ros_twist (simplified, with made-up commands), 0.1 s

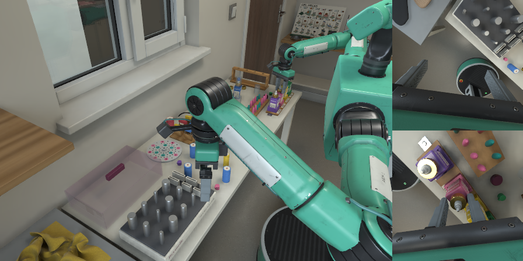R 356 -449 99, 0 1 -100, 79 -61 -1, 37. L 420 555 315, 1 2 -100, 35 -94 -1, 110. Base. Camera 255 1016 783, 31 -77 -56, -93 -38 0

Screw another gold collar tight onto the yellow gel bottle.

right_twist: {linear: {x: 0.000, y: 0.001, z: 0.103}, angular: {x: 0.00, y: 0.00, z: 0.00}}
right_gripper: {position: 0.037}
left_twist: {linear: {x: 0.000, y: 0.000, z: 0.000}, angular: {x: 0.00, y: 0.00, z: 0.00}}
left_gripper: {position: 0.110}
cmd_vel: {linear: {x: 0.000, y: 0.000}, angular: {z: 0.00}}
